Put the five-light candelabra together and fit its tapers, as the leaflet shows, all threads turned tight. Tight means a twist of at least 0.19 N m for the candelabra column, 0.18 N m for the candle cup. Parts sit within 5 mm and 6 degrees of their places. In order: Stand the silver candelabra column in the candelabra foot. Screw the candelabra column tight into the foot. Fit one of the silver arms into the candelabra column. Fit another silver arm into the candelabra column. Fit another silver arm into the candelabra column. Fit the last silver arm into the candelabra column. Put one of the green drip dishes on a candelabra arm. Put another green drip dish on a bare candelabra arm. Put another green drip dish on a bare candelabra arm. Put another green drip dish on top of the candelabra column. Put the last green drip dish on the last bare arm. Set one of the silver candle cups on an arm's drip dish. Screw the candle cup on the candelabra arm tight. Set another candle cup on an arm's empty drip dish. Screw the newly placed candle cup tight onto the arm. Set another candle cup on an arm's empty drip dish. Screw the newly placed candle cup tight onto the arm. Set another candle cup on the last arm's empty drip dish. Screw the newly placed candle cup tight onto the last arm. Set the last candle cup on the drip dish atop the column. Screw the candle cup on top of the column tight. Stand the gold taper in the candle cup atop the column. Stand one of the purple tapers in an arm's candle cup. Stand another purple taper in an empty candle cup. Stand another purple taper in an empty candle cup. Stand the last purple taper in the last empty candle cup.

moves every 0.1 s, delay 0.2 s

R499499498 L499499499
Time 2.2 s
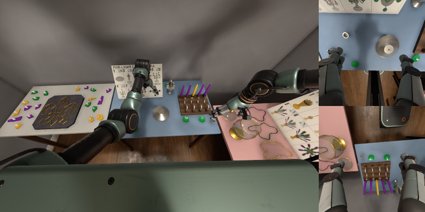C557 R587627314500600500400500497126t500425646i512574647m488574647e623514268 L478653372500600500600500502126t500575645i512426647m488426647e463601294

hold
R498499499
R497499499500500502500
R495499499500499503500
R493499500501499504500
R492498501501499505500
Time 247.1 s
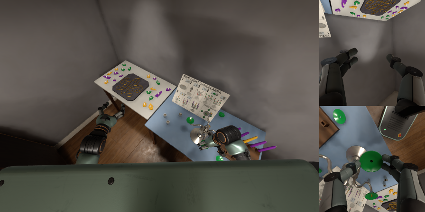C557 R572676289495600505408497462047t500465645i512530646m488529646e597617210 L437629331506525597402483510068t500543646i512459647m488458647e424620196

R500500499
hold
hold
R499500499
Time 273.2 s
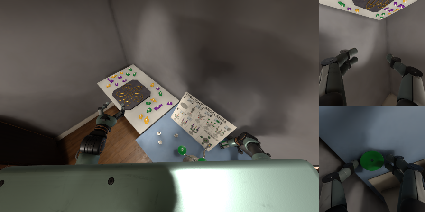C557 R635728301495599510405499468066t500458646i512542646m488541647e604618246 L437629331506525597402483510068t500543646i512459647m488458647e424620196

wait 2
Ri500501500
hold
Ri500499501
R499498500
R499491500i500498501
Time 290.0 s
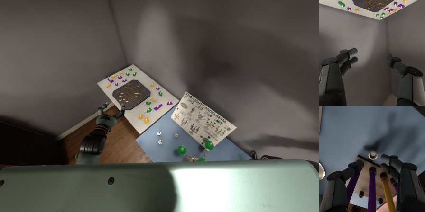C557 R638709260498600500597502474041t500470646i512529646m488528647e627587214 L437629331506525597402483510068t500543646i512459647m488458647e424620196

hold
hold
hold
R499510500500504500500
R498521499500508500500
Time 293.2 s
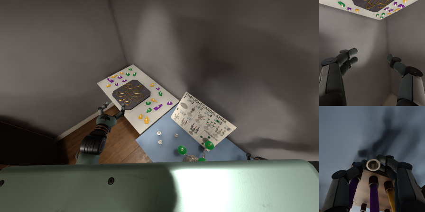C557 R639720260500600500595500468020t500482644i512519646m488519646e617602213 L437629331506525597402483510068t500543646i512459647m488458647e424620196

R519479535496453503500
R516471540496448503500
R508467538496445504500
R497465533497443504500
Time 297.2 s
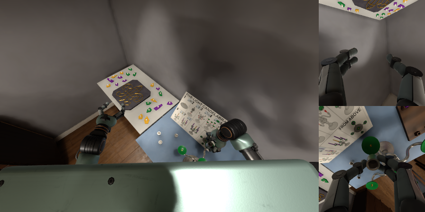C557 R574666287498600497519498402019t500482644i512519646m488517646e604614215 L437629331506525597402483510068t500543646i512459647m488458647e424620196

hold
hold
R506501501
R513503504
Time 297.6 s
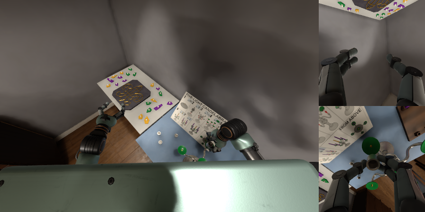C557 R574666287498600497519498402019t500482644i512519646m488517646e605614215 L437629331506525597402483510068t500543646i512459647m488458647e424620196

R516507505
R514510504t500516494i500485494m500488496
R508509502t500512496i500488495m500491497
R502506500
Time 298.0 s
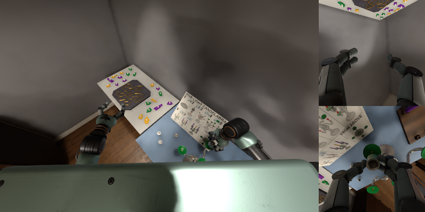C557 R579668289498600497519497402019t500482644i512519646m488517646e611609218 L437629331506525597402483510068t500543646i512459647m488458647e424620196

R499503499i500488496
R499502499
hold
hold
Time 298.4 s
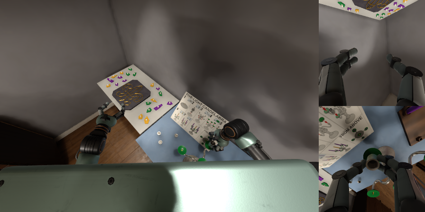C557 R581671289498600497519498402020t500481645i512519646m488517646e612609217 L437629331506525597402483510068t500543646i512459647m488458647e424620196

hold
hold
R499500499
R499502499
R499503499
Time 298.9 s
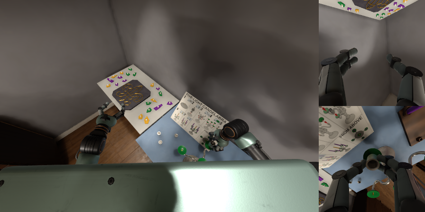C557 R581671289498600497519498402020t500481645i512519646m488517646e611609217 L437629331506525597402483510068t500543646i512459647m488458647e424620196

R499503500
R500502500
R500502499
R500503499
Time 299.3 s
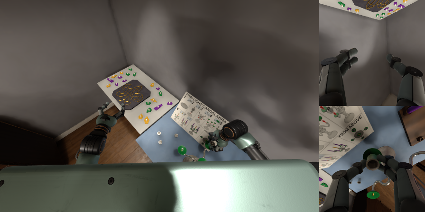C557 R581672289498600497519498402020t500481645i512519646m488517646e610610217 L437629331506525597402483510068t500543646i512459647m488458647e424620196

R500499500t500515494i500487495m500490496
Rt500516494i500486495m500489496
hold
hold
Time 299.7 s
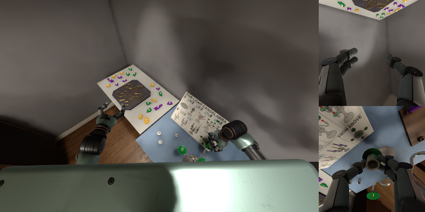C557 R581673289498600497519498402020t500481645i512519646m488517646e609611217 L437629331506525597402483510068t500543646i512459647m488458647e424620196

hold
hold
R500500501500506500500t500513495i500487496m500490497
R500500501500514500500t500512495i500488496m500491497
R501500501499531499500t500514494i500487495m500490496
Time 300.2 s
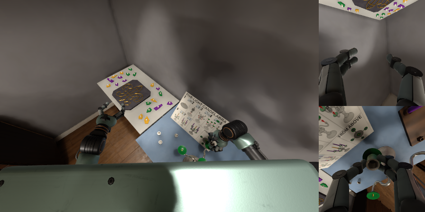C557 R581673289498600497519498402020t500482645i512519646m488518646e609611216 L437629331506525597402483510068t500543646i512459647m488458647e424620196

R501500501499547499500t500516494i500485495m500488496
R502500501499556499500t500518492i500484494m500486495
R502500500499557498500
R502500500499556498500
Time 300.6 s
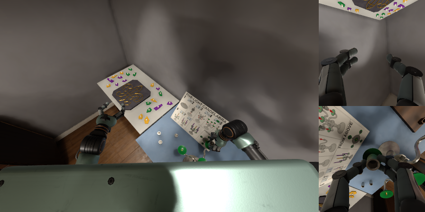C557 R581673289498600497478497403020t500482645i512519646m488518646e610611217 L437629331506525597402483510068t500543646i512459647m488458647e424620196

R501500500499557498500i500483494
R501500499499557499500
R501500499499557499500
R501500499499557498500
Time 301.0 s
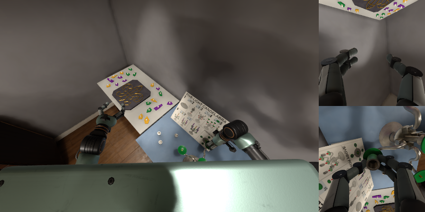C557 R582673289498600497413497451019t500482645i512519646m488518646e610610217 L437629331506525597402483510068t500543646i512459647m488458647e424620196

R501500499499557498500
R500500499499558498500
R500500499499556498500
R500500499499557498500
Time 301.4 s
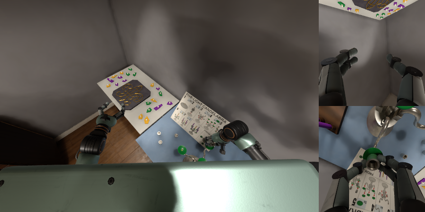C557 R582673289498600498405499531019t500482645i512519646m488518646e611609217 L437629331506525597402483510068t500543646i512459647m488458647e424620196

R499500499499557499500
R499500499499557499500
R499500499499557498500
R499500499498556498500
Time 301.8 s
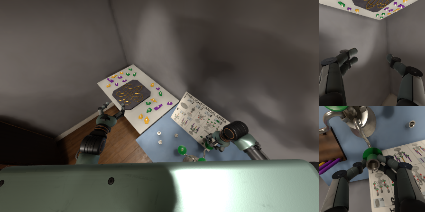C557 R582673288498600498457501590019t500482645i512519646m488517646e611609216 L437629331506525597402483510068t500543646i512459647m488458647e424620196

R498500499499558498500
R498500500499557499500t500515494i500486495m500489496
R498500500499557499500t500513495i500488495m500491497
R499500501499557499500t500515494i500486495m500489496
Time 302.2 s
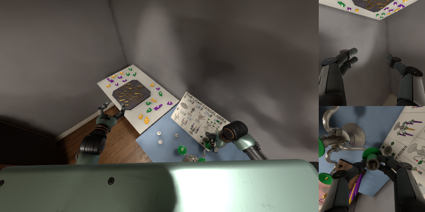C557 R581673288499600497537503593019t500482645i512519646m488517646e610610216 L437629331506525597402483510068t500543646i512459647m488458647e424620196

R498500501499557498500t500517493i500485494m500488496
R499500501499557498500t500519492i500484494m500487495
R499500501499556499500
R499500502499558499500
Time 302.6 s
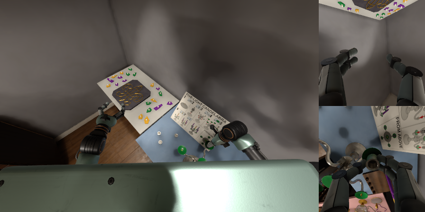C557 R581673288498600497594503535019t500481645i512519645m488517646e609611216 L437629331506525597402483510068t500543646i512459647m488458647e424620196

R500500502498557498500
R500500502498557498500
R500500502499552498500
R500500501500534499500
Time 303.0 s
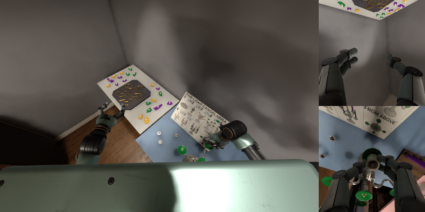C557 R580673289498600497589500455019t500481645i512519645m488517646e608611216 L437629331506525597402483510068t500543646i512459647m488458647e424620196

hold
hold
R500500501500500500500
Rt500514495i500487496m500490497
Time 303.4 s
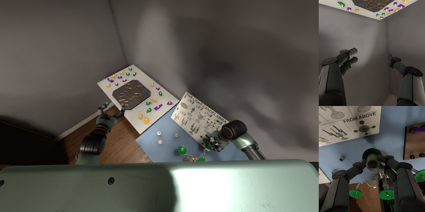C557 R580673289498600497557499418019t500482645i512519645m488517646e608611217 L437629331506525597402483510068t500543646i512459647m488458647e424620196

R502500500t500505499i500496499m500496499
R503499500500499500500t500499500i500501500m500501500
Rt500498500i500502500m500502500
R502500500500499500500t500497500i500503500m500503500
R502500500500499500500i500503500m500503500
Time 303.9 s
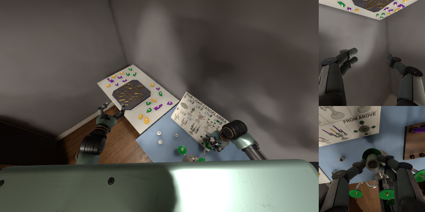C557 R581673289498600497557499418022t500480645i512520646m488518646e610611217 L437629331506525597402483510068t500543646i512459647m488458647e424620196

R501500499500495500500i500502500
R500500499501477500500i500500499
R499499499501458501500i500499500
R499499499501448502500t500500499
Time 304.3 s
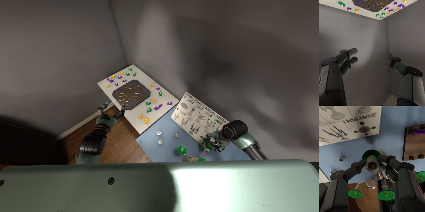C557 R581673289498600497560499420028t500477646i512523646m488521646e610610217 L437629331506525597402483510068t500543646i512459647m488458647e424620196

R499499500501447502500t500499499m500501499
R500500500501447501500t500498500i500501501m500502500
R500499499501445501500i500501500
R500499499501446501500
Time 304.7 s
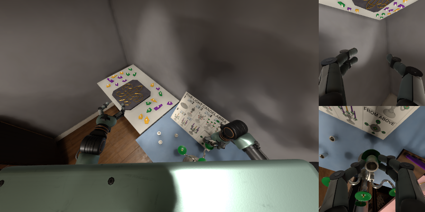C557 R581673289498600497596501474028t500477645i512522646m488522646e610610217 L437629331506525597402483510068t500543646i512459647m488458647e424620196

R499499499501447502500
R499500499501447502500i500501500
R500500499501446502500
R500499500501447501500
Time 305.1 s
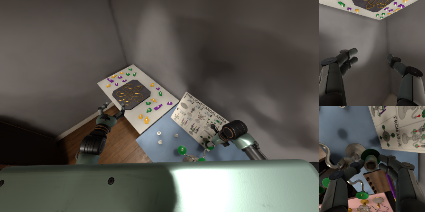C557 R581673289498600497587503549031t500475645i512523646m488523646e609611216 L437629331506525597402483510068t500543646i512459647m488458647e424620196

R500499500501445501500
R499499500501446502500m500501500
R499500499501447502500
R500500499501446502500
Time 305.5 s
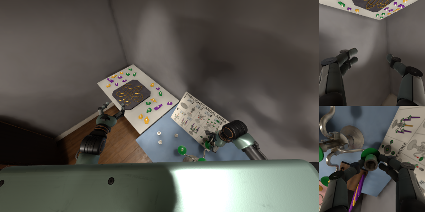C557 R581673289499600497526503597032t500475645i512523646m488523646e609611216 L437629331506525597402483510068t500543646i512459647m488458647e424620196

R500499500501447501500i500501501
R500499500501447501500
R499499500501446502500
R499499499501445502500
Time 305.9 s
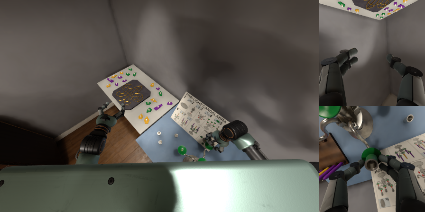C557 R581673289499600497443501582032t500475645i512524646m488524646e609610216 L437629331506525597402483510068t500543646i512459647m488458647e424620196

R500499499501447501500
R500500500501447501500
R500500500501446502500
R500499500501446502500
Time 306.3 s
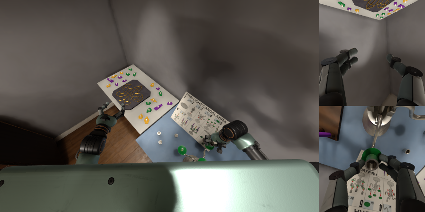C557 R581673289498600497404499527033t500475645i512525647m488524646e610610216 L437629331506525597402483510068t500543646i512459647m488458647e424620196

R500499499502446502500
R499499499502446502500
R499499499501446501500
R499499500501447501500
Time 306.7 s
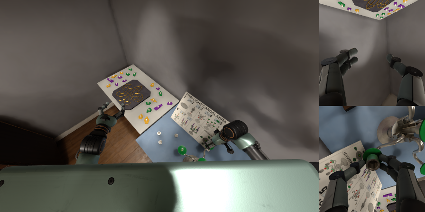C557 R581673289497600497413497451033t500475645i512525647m488524646e611609216 L437629331506525597402483510068t500543646i512459647m488458647e424620196

R499500500501447501500
R500500500501446501500
R500499500501450501500
R500499499501469501500
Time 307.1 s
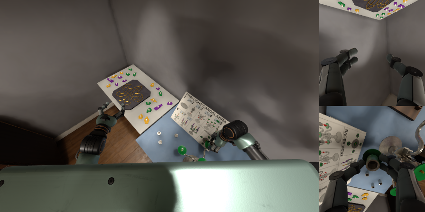C557 R581673289498600497483497402033t500475645i512525647m488524646e610610216 L437629331506525597402483510068t500543646i512459647m488458647e424620196

R500499499500487501500
hold
R499499500500500500500
hold
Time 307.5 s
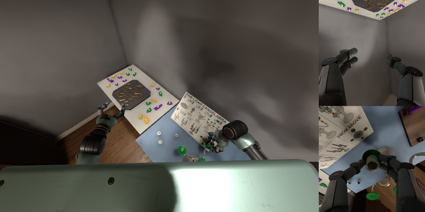C557 R581673289498600497520497402033t500475645i512525647m488524646e610610217 L437629331506525597402483510068t500543646i512459647m488458647e424620196

hold
R499500499t500504500i500495500m500497500
R499500498500501500500t500505500m500496500
Rt500505500i500494500m500496500
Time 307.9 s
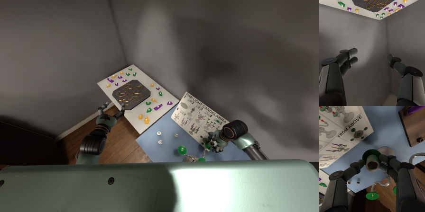C557 R581673289498600497520497402033t500475645i512525647m488524646e610610217 L437629331506525597402483510068t500543646i512459647m488458647e424620196

R499499499500502500500t500505500i500495500m500496500
R499499499500507500500t500499500m500496500
R500499499500514499500t500503499i500498499m500499500
R500499499500531499500t500507497i500495498m500497499
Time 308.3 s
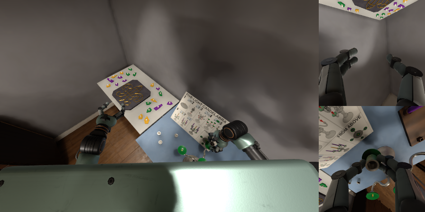C557 R581673289497600497519497402023t500479646i512519647m488520646e610610216 L437629331506525597402483510068t500543646i512459647m488458647e424620196

R499499500499547499500t500512496i500493497m500494498
R499499500499555498500t500512496i500492497m500493497
R499500500499557498500t500512496i500491497m500492497
R499500499499557498500t500508497i500493498m500495498
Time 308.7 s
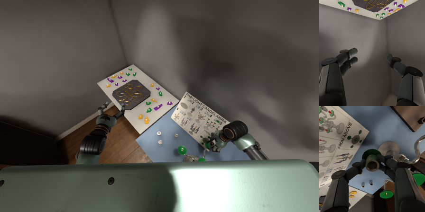C557 R581673289497600497477497403021t500480645i512518646m488519646e610610216 L437629331506525597402483510068t500543646i512459647m488458647e424620196

R500499499499556499500t500510497i500492498m500494499
R499499499499556499500t500511496i500491497m500493498
R499499499499556499500t500512496i500490497m500492498
R499499499499557498500t500511496i500491497
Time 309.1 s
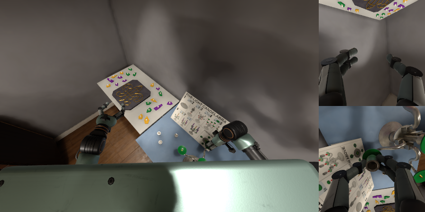C557 R581673289498600498413497451020t500481645i512518646m488518646e610610216 L437629331506525597402483510068t500543646i512459647m488458647e424620196

R500499499499556498500
R499499500499556499500
R499499500499557499500t500509497i500493498m500494498
R500499500499557498500t500507498m500495498
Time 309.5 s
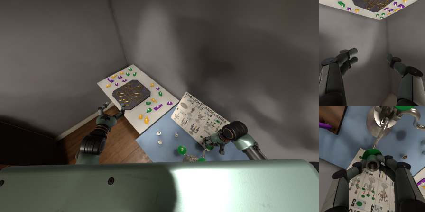C557 R581673288498600498405499530020t500481645i512518647m488518646e609610216 L437629331506525597402483510068t500543646i512459647m488458647e424620196

R500499500499558498500
R500499500499557499500t500509497
R500499500499557499500i500492497m500494498
R500500500499556498500t500510496
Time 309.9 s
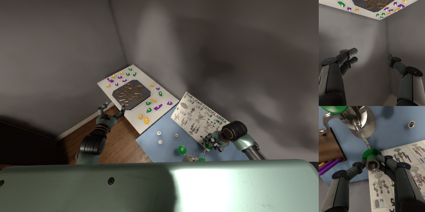C557 R581673288499600498458502591020t500481645i512518647m488518646e609611216 L437629331506525597402483510068t500543646i512459647m488458647e424620196

R500500501499557498500
R500499500499556498500
R501499500499556499500t500511496m500494498
R501499500499558499500i500492497
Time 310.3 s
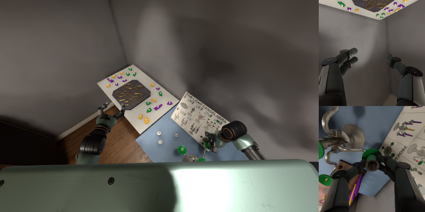C557 R581673289499600497546503588020t500480645i512517646m488518646e608611216 L437629331506525597402483510068t500543646i512459647m488458647e424620196

R501499500499557498500t500512496m500493498
R500499500499556498500
R500500500499557498500
R500500500499557499500
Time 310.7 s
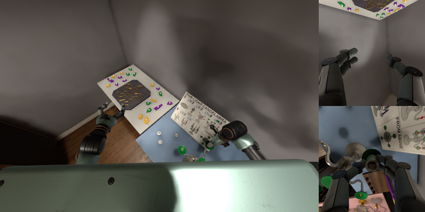C557 R581673289498600497593503535020t500480645i512517646m488518646e609611216 L437629331506525597402483510068t500543646i512459647m488458647e424620196

R500499500499557499500t500511496i500493498m500495498
R500499499499557499500
R500500499499552498500
R500500499499534499500
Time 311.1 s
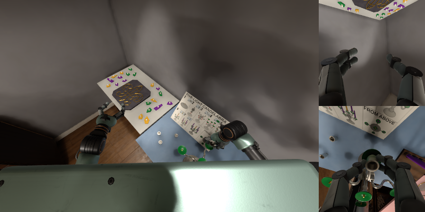C557 R581673289498600497589501455020t500481645i512517646m488518646e609610216 L437629331506525597402483510068t500543646i512459647m488458647e424620196

Rt500509497i500494498m500495499
Rt500508497m500496499
R499499499500500500500
Rt500509497i500493498m500494499
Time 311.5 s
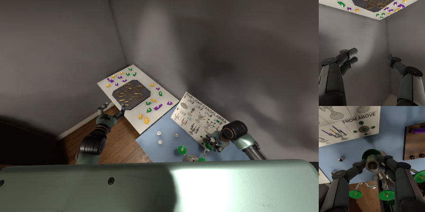C557 R581673289498600497557499418020t500481645i512517646m488518646e610610216 L437629331506525597402483510068t500543646i512459647m488458647e424620196

Rt500506498i500495499m500496499
Rt500502500i500498500m500499500
Rt500499500i500501500m500501500
R499500499500499500500t500498500i500502500m500502500
R499500499500495500500t500497500i500504500m500504500
R499499499500478501500t500496500i500504500m500504500
R499499500501459501500m500502500
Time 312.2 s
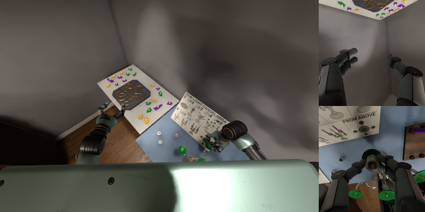C557 R581674288498600497558499418024t500479646i512519647m488520646e609610216 L437629331506525597402483510068t500543646i512459647m488458647e424620196

R500499500502448501500i500503500m500501500
R500499500501445501500m500501500
R500499499501446502500
R499500499501445502500m500502500
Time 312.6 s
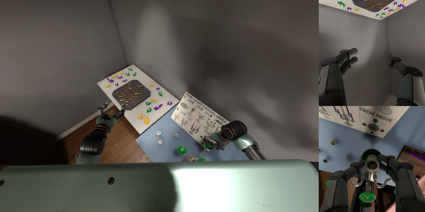C557 R581673289498600497593501464031t500475646i512523647m488523646e609611216 L437629331506525597402483510068t500543646i512459647m488458647e424620196

R499500499501446501500
R499499500501446501500t500499500
R500499500501447502500
R500499500501446502500
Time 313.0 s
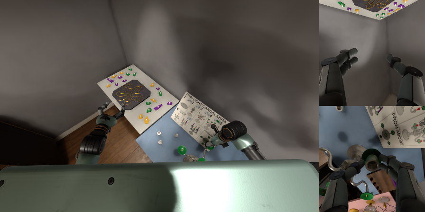C557 R581673288499600497587503550032t500475646i512524647m488524646e608611216 L437629331506525597402483510068t500543646i512459647m488458647e424620196

R500500499501446502500
R499500499501446501500
R500499499501446501500
R499499500501446502500
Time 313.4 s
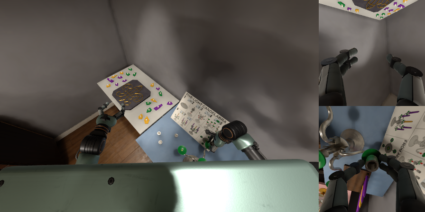C557 R581674288498600497536503593033t500474646i512524647m488525646e609611216 L437629331506525597402483510068t500543646i512459647m488458647e424620196

R500499500501445502500
R500500500501447501500
R500499499501446501500
R499499499501446502500
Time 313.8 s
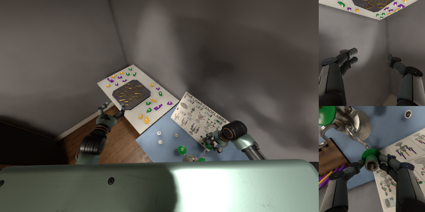C557 R581674289499600497451502587033t500474646i512524647m488525646e609611216 L437629331506525597402483510068t500543646i512459647m488458647e424620196

R500499499501446502500
R500500500501447502500
R500500500501446501500
R499499500502446501500
